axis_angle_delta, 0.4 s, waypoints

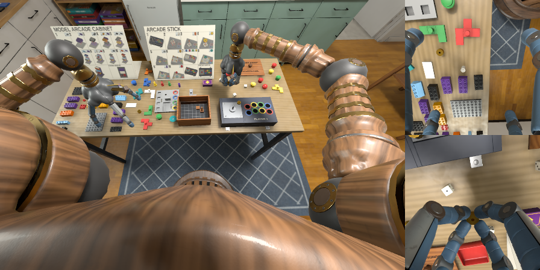R 744 -87 886, 2 0 -100, 73 68 1, 17, tips 0 -18 177, 18 0 177, 0 18 177, -18 0 177. L 415 454 969, 0 0 -100, -64 -77 0, 195, tips 0 110 179, 110 0 179, 0 -110 179, -110 0 179. Base. Camera 78 6 1522, 41 4 -91, 11 -99 0

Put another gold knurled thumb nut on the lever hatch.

right position: -5.6 -2.2 1.2; rotation: -0.02 -0.01 1.00 46.8; gripper: 0.2; thumb: 0.0 0.3 -0.1; index: -0.6 0.0 -0.3; middle: 0.0 -0.5 -0.2; ring: 0.7 0.0 -0.3
left position: 0.0 0.0 0.0
base: 0.0 0.0 0.0
